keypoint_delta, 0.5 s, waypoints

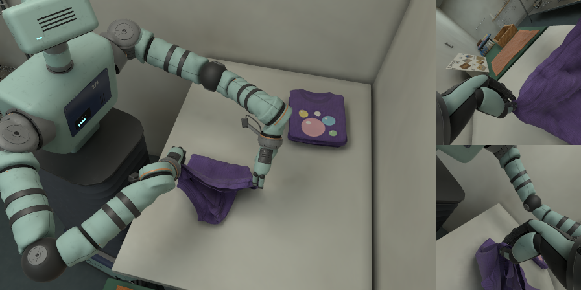R -113 878 615, 8 96 27, 27 -28 92, 2, tips 13 34 103, 18 48 104, 4 48 104. L 116 881 565, 0 100 0, 22 0 98, 0, tips 14 -35 103, 18 -49 105, 4 -47 104. Base. Camera 1018, 0 79 62, 100 0 0

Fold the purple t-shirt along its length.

R490526468505495521503495512t501511496i499492497m500496498 L494508489500500496502500505t500490496i499509497m500503499 B500500500
